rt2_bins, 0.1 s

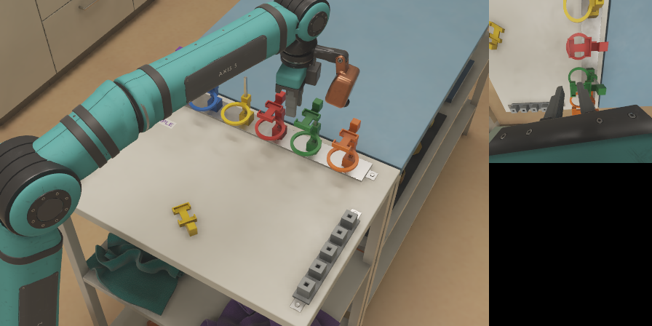R 760 43 190, 0 0 -100, 85 52 0, 25. Camera 101 -671 1089, 40 54 -74, 80 -60 -1

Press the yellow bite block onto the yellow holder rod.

0 108 127 119 128 128 143 191
